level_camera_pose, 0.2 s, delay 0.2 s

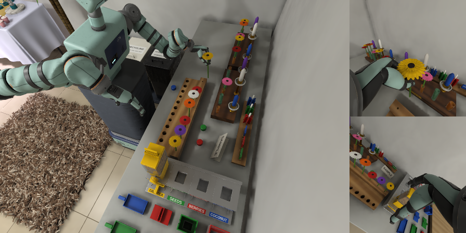R -194 506 372, 0 100 6, 92 2 -38, 81, tips 13 -10 103, 18 89 104, 3 90 105. L 123 659 749, 40 71 -58, -82 -1 -58, 0, tips 12 -32 104, 18 -43 106, 3 -46 105. Base. Camera 898, -6 84 54, 100 7 0
R452627343500600506592502462081t500500500i500500500m500500500 L531665437540571442418499442000t500500500i500500500m500500500 B500500500

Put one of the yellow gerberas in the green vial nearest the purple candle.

L551654448552573455435499424000t500494499i499504498m500502500
